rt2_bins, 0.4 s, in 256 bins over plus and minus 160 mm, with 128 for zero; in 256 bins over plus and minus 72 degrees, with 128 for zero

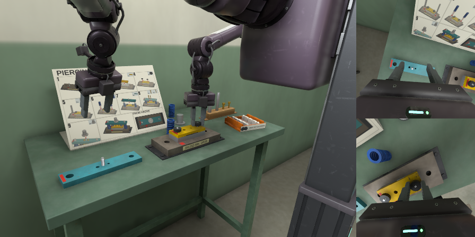R 370 -31 77, 0 0 -100, -47 -89 0, 28. L 437 347 183, 35 2 -94, 7 -100 1, 60. Base. Camera -177 614 391, 67 -66 -34, -69 -72 4

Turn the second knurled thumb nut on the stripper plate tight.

0 128 128 128 128 128 43 255 128 128 128 128 128 128 116 128 128 128
